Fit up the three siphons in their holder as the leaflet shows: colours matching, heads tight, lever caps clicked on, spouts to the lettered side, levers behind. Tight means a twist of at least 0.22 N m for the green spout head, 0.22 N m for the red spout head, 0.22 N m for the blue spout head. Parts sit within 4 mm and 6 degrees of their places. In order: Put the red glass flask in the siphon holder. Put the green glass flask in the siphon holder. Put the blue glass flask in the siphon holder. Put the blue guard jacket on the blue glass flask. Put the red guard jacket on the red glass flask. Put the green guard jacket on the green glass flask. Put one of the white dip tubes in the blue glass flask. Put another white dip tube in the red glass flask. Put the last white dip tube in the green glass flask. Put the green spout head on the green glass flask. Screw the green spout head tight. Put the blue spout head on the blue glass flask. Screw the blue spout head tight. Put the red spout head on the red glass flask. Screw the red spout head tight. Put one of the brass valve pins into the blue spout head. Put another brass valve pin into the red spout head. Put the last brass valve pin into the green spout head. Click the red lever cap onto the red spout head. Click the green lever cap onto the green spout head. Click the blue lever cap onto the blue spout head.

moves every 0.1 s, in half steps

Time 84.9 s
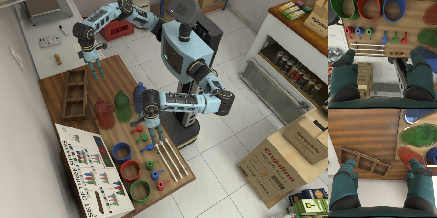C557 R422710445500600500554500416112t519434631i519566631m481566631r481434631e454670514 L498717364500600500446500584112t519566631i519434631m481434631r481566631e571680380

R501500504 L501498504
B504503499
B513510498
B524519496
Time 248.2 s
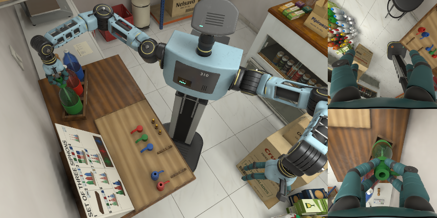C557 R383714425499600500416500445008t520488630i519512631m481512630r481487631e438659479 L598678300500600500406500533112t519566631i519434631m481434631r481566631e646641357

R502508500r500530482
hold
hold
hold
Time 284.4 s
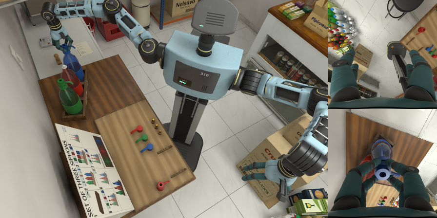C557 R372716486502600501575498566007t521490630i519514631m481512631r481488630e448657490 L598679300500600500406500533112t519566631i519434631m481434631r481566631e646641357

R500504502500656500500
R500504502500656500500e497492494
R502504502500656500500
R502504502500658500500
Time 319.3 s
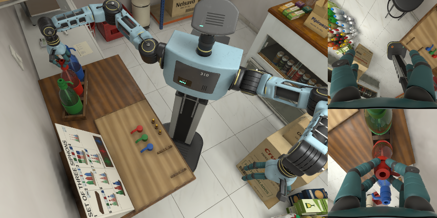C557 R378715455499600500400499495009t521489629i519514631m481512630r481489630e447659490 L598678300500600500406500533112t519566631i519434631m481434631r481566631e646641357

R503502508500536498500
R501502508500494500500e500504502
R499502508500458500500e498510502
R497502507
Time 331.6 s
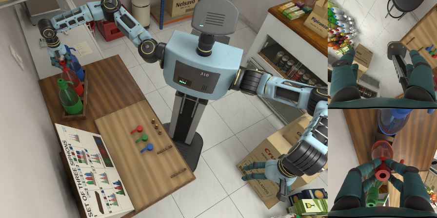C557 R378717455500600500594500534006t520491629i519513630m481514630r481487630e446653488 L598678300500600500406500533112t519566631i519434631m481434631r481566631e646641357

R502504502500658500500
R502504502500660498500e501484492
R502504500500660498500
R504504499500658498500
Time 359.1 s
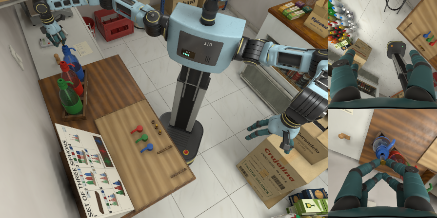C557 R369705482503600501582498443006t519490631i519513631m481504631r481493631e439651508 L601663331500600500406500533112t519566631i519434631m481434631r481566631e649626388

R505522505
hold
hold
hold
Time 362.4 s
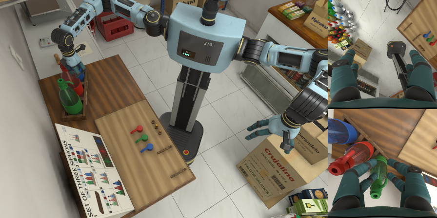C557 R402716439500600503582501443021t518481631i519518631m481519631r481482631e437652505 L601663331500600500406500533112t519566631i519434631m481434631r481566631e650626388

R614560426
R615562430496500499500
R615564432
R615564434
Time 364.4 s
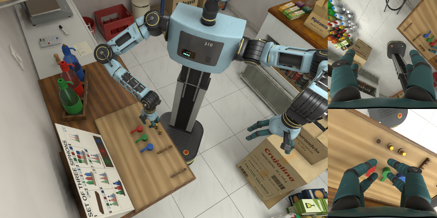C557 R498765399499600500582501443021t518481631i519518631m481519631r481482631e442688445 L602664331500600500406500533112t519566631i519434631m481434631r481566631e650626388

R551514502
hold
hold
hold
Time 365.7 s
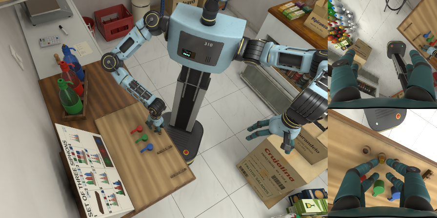C557 R504778398500600500582500443014t518485631i519515631m481515631r481485631e448695442 L602664331500600500406500533112t519566631i519434631m481434631r481566631e650626388

Rt500505500i500496500m500495500r500505500
Rt500505500i500496500m500495500r500505500
R500502502t500501500i500496500m500495500r500505500
Rt500499500i500501500m500495500r500505500
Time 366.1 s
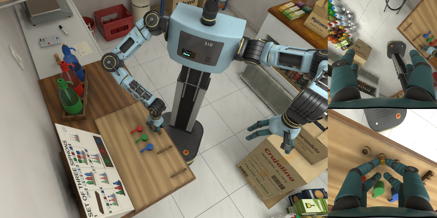C557 R504779398500600500582500443009t518488632i519513631m481509631r481491631e448695442 L602664331500600500406500533112t519566631i519434631m481434631r481566631e650626388

Ri500501500m500495500r500505500
Rt500504499i500496499m500497499r500503499
Rt500508497i500489496m500492496r500507496
Rt500511495i500484493m500487492r500513492
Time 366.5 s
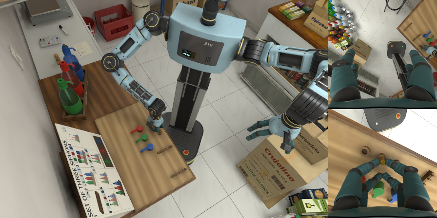C557 R504779398500600500582500443008t518489631i519512631m481506631r481494630e448696442 L602664331500600500406500533112t519566631i519434631m481434631r481566631e650626388

Rt500511495i500483492m500486492r500514492
hold
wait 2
R498498502
R496498503
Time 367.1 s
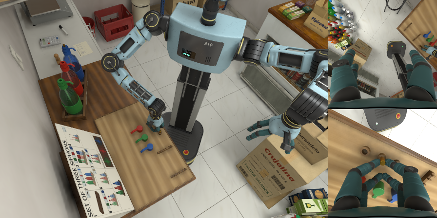C557 R504779398500600500582500443006t518489631i519512631m481505630r481494630e448696442 L602664331500600500406500533112t519566631i519434631m481434631r481566631e650626388

hold
hold
hold
R495480505
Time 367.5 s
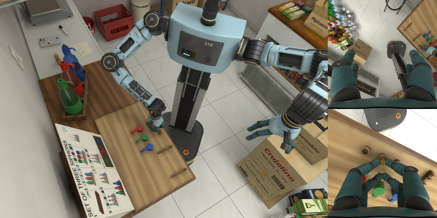C557 R504779398500600500582500443006t518489631i519512631m481505630r481494630e448695442 L602664331500600500406500533112t519566631i519434631m481434631r481566631e650626388

R485460508
R456444519
R424438532
R397432540
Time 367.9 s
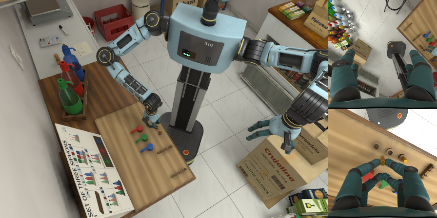C557 R497770401500600500582500443006t518489631i519512631m481505630r481494630e443691447 L602664331500600501406500533112t519566631i519434631m481434631r481566631e650626388

R386426546
R382422548
R382418548
R382418548
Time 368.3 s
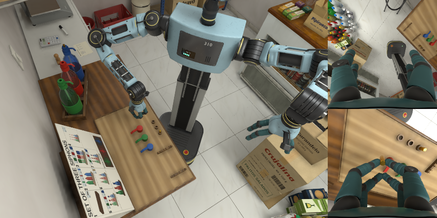C557 R477757408500600499582499443006t518489631i519512631m481505630r481494630e433679463 L602664331500600500406500533112t519566631i519434631m481434631r481566631e650626388

R382418546
R382418548
R380418548
R380418548
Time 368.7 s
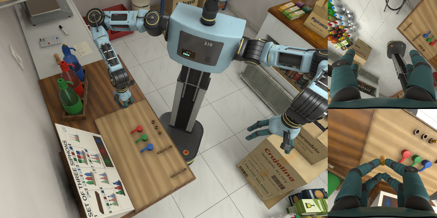C557 R458744416500600499582500443006t518489631i519512631m481505630r481494630e429666481 L602664331500600501406500533112t519566631i519434631m481434631r481566631e650626388

R380418548
R382420548
R380420548e524460575
R380422548e526470567
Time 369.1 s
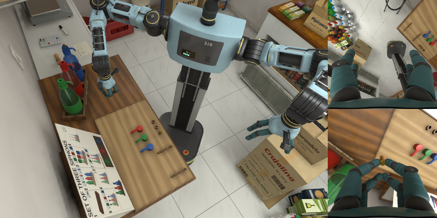C557 R439731423500600500582500443006t518489631i519512631m481505630r481494630e433656496 L602664331500600500406500533112t519566631i519434631m481434631r481566631e650626388

R380422548e524480555
R380424548
R378426549
R378428549
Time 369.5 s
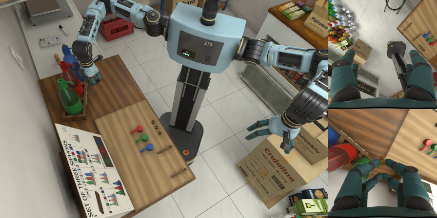C557 R419719431500600500582499443006t518489631i519512631m481505630r481494630e437653504 L601663331500600500406500533112t519566631i519434631m481434631r481566631e650626388

R376430549
R376432549
R374436551
R374442551
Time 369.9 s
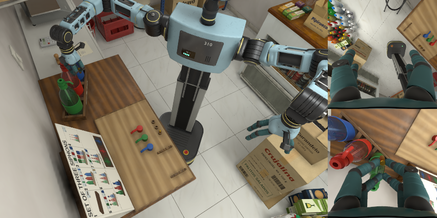C557 R398708439501600499582499443006t518489631i519512631m481505630r481494630e437652505 L601663331500600500406500533112t519566631i519434631m481434631r481566631e650626388

R374448551
R382458548
R393468542
R416480535
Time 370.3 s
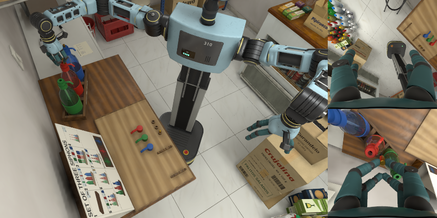C557 R379702446501600499582499443006t518489631i519512631m481505630r481494630e434653500 L601663331500600500406500533112t519566631i519434631m481434631r481566631e650626388

R439490527
R464494518
hold
hold
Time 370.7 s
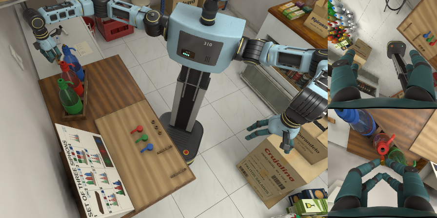C557 R373701449500600500582499443006t518489631i519512631m481505630r481494630e433654496 L601663331500600500406500533112t519566631i519434631m481434631r481566631e650626388

hold
hold
hold
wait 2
R504498499
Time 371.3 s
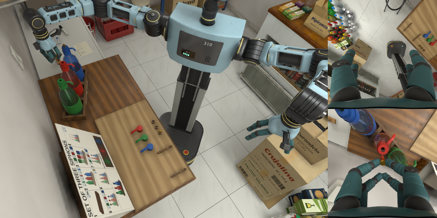C557 R372701449500600500582500443006t518489631i519512631m481505630r481494630e433654496 L601663331500600500406500533112t519566631i519434631m481434631r481566631e650626388

hold
hold
R504498501
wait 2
R508508511499500496500
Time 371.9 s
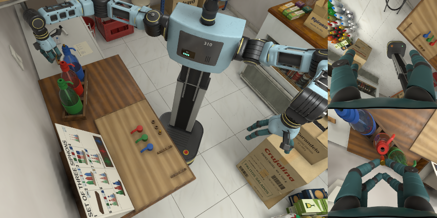C557 R373701449500600500582500443006t518489631i519512631m481505630r481494630e433654496 L601663331500600500406500533112t519566631i519434631m481434631r481566631e650626388

R513518516501500492500
R513524518501500492500
R511526517501500494500
R508524511
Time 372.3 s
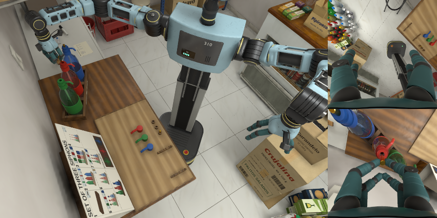C557 R374704451503600500582497443006t518489631i519512631m481505630r481494630e433654497 L601663331500600500406500533112t519566631i519434631m481434631r481566631e650626388

R507522507
hold
R504506501
hold
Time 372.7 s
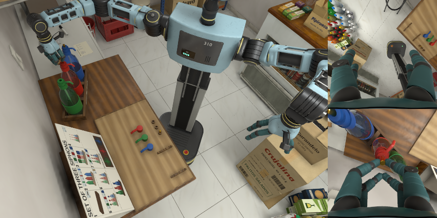C557 R375708452504600500582497443006t518489631i519512631m481505630r481494630e433654498 L601663331500600500406500533112t519566631i519434631m481434631r481566631e650626388

hold
R502506502
R502514502
R502520502
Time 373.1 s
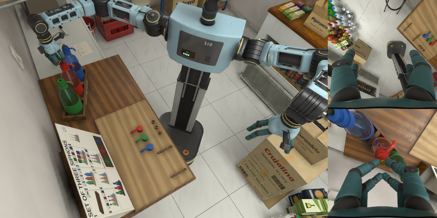C557 R375709451504600501582497443006t518489631i519512631m481505630r481494630e433654498 L601663331500600500406500533112t519566631i519434631m481434631r481566631e650626388

R502520502
R502514502
Rt500507497i500487494m500490495r500510495
Rt500503499i500495498m500497498r500503498
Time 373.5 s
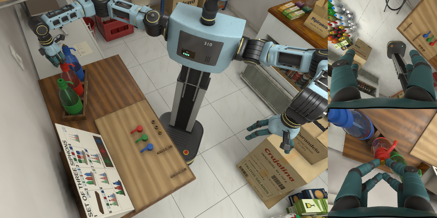C557 R375711451504600501582497443007t518489631i519512631m481506630r481494630e433654498 L601663331500600500406500533112t519566631i519434631m481434631r481566631e650626388

R504498501t500499500i500501500m500501500r500499500
Rt500497500i500503500m500503500r500497500
Rt500495500i500505500m500505500r500495500
Rt500493500i500506499m500509500r500491500
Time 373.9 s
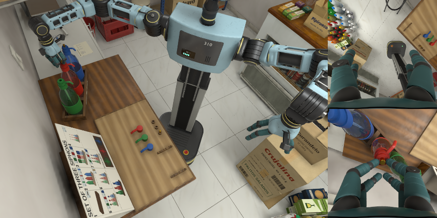C557 R375711451504600501582497443015t518485631i519516631m481510630r481490630e433654498 L601663331500600500406500533112t519566631i519434631m481434631r481566631e650626388

Rt500495500i500503500m500509501r500492501
R502498502t500498500r500494501
hold
R510486499500500502500m500502500r500497500
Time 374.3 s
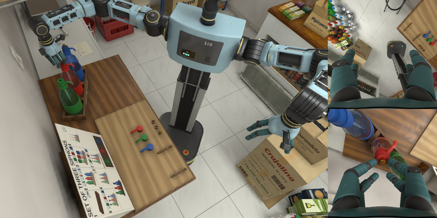C557 R375711452504600500582497443021t518482631i519519631m481517631r481484631e433654498 L601663331500600500406500533112t519566631i519434631m481434631r481566631e650626388

R523466492503500504500r500498500
R552458480503500506500m500501500e510496525
R586472465
R614492450
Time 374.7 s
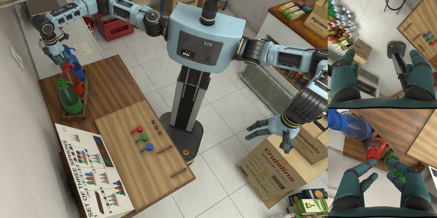C557 R383707447501600502582500443020t518482631i519518631m481518631r481482631e435653501 L601663331500600500406500533112t519566631i519434631m481434631r481566631e650626388

R631512444
R637524441
R637534441
R635538443
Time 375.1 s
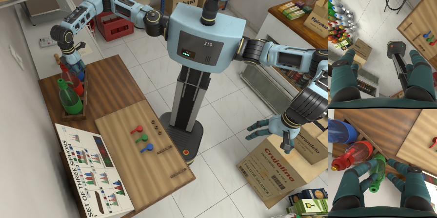C557 R404710438500600502582501443020t518482631i519518631m481518631r481482631e437652505 L601663331500600500406500533112t519566631i519434631m481434631r481566631e650626388

R635542443
R635546443
R635548443498498498500
R633550444
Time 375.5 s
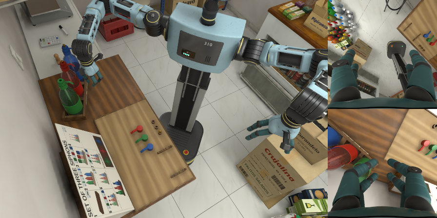C557 R425718428500600502582501443020t518482631i519518631m481518631r481482631e436652503 L601663331500600500406500533112t519566631i519434631m481434631r481566631e650626388

R633552444
R631554444498500498500
R629556444
R629558444
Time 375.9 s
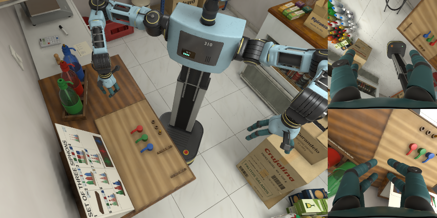C557 R446727418500600502582501443020t518482631i519518631m481518631r481482631e432657493 L601663331500600500406500533112t519566631i519434631m481434631r481566631e650626388

R629560446
R627562446498500500500e486554393
R625562447
R623564447496500501500
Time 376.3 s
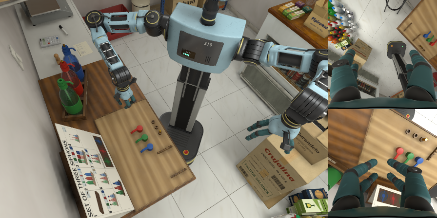C557 R466737409500600502582501443020t518482631i519518631m481518631r481482631e429666476 L601664331500600500406500533112t519566631i519434631m481434631r481566631e650626388

R623566447
R621570447
R621572447
R620574450
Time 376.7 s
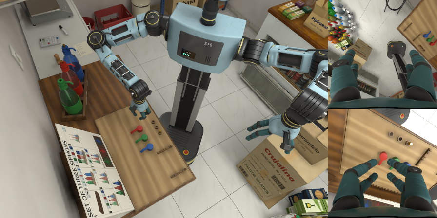C557 R486749400500600501582501443020t518482631i519518631m481518631r481482631e433677456 L602664331500600500406500533112t519566631i519434631m481434631r481566631e650626388

R618578452
R609576455e571560408
R597574459e571552423
R578562466
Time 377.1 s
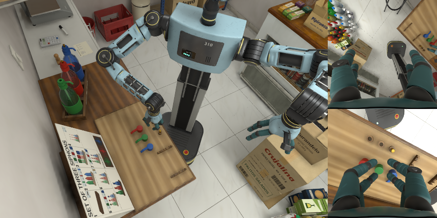C557 R503761392500600501582501443020t518482631i519518631m481518631r481482631e444688440 L602664331500600500406500533112t519566631i519434631m481434631r481566631e650626388

R559550477
R538534486
R519518493
hold
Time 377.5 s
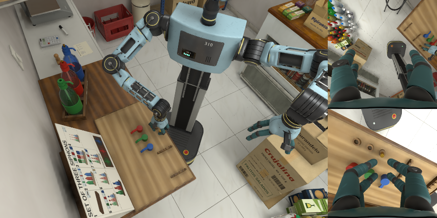C557 R510767389500600501582500443020t518482631i519518631m481518631r481482631e451692435 L602664331500600500406500533112t519566631i519434631m481434631r481566631e650626388

R500502502498500500500
hold
hold
R498526502
